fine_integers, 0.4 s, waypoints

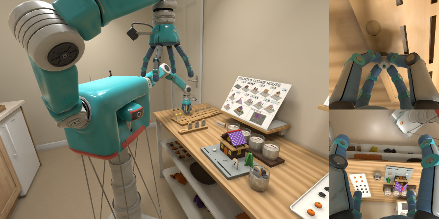R 372 -194 531, 0 0 -100, 0 100 0, 126, tips 0 -73 123, 72 0 123, 0 72 123, -72 0 123. L 192 771 45, 0 0 -100, 99 -15 0, 17, tips 0 16 123, 15 0 123, 0 -15 123, -15 0 123. Base. Camera 549 -662 598, -35 88 -33, 93 35 -5
37170,-19397,53124,-6,31414,-13,12610,0,-7256,12322,7238,0,12328,0,7239,12328,-7238,0,12328,19206,77076,4471,23802,20462,3,1717,0,1558,12308,1549,0,12317,0,-1498,12345,-1535,0,12253,0,0,0

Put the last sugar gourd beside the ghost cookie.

37180,-19389,53121,-7,31400,-12,12610,0,-7253,12323,7235,0,12329,0,7235,12329,-7235,0,12329,19296,76649,13252,23902,20376,3,238,0,1071,12108,767,0,11942,0,-658,12000,-983,0,12046,-19,0,0
